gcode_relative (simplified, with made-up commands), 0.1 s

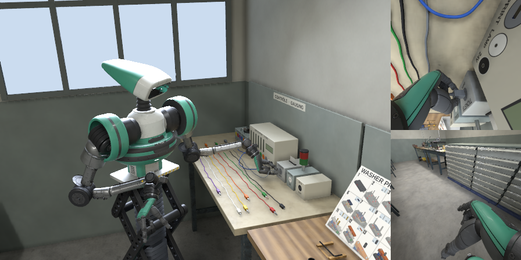R 275 -197 91, 60 0 -80, -1 -100 -1, 72, tips 15 -12 123, 15 106 124, 6 43 74, -10 40 66, -22 39 60. L 301 651 58, 96 25 -14, 8 23 97, 1, tips 7 -38 122, 15 -63 126, 6 -45 63, -10 -43 56, -22 -42 51. Base. Camera 1169 -859 850, -67 68 -30, 72 69 -5

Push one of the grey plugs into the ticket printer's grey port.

T1 G91 G1 X0.0 Y0.0 Z0.0 A0.0 B0.0 C0.0 S71.5
T2 G91 G1 X-1.4 Y1.4 Z0.9 A0.0 B0.0 C0.0 S0.0
